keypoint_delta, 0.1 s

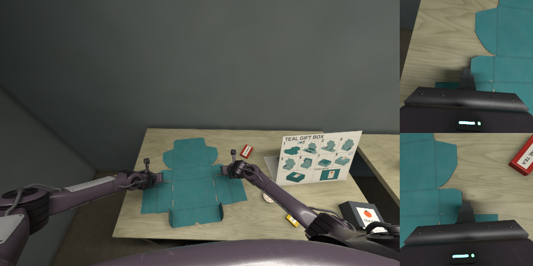R 155 828 409, -11 89 43, 99 5 14, 0. L -242 828 362, 0 89 45, 100 -5 9, 0. Base. Camera 862, 0 77 64, 100 0 0

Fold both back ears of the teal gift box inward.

R492481500484497499493501498 L508481502515497503507501499 B500500500
